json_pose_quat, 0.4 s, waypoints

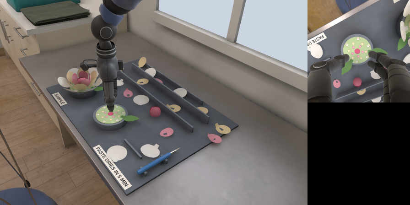R 416 -394 101, 2 2 -100, 76 65 3, 53, tips 0 -39 177, 15 37 178, -15 37 178. Base. Camera -132 -900 634, 69 41 -60, 53 -85 3
{"arm": {"position": [0.416, -0.394, 0.101], "rotation": [0.006, 0.419, 0.908, 0.015], "gripper": 0.053, "thumb": [0.000, -0.039, 0.177], "index": [0.015, 0.037, 0.178], "middle": [-0.015, 0.037, 0.178]}, "base": [0.000, 0.000, 0.000]}

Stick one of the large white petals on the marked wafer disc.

{"arm": {"position": [0.346, -0.459, 0.086], "rotation": [0.007, 0.421, 0.907, 0.013], "gripper": 0.055, "index": [0.015, 0.038, 0.178]}}
